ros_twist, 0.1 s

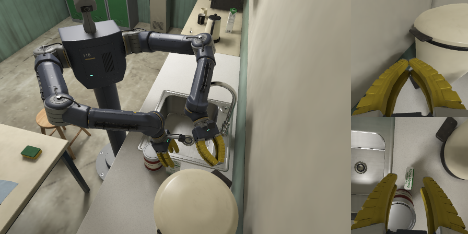R 719 138 1050, 27 28 -92, 73 -68 0, 60. L 903 225 1218, 92 -11 -38, -12 -99 0, 0. Camera 1158 -120 1897, -58 34 -74, 46 89 5

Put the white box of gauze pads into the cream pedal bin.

right_twist: {linear: {x: 0.000, y: 0.000, z: 0.000}, angular: {x: 0.00, y: 0.00, z: 0.00}}
right_gripper: {position: 0.059}
left_twist: {linear: {x: 0.000, y: 0.000, z: 0.000}, angular: {x: 0.00, y: 0.00, z: 0.00}}
left_gripper: {position: 0.000}
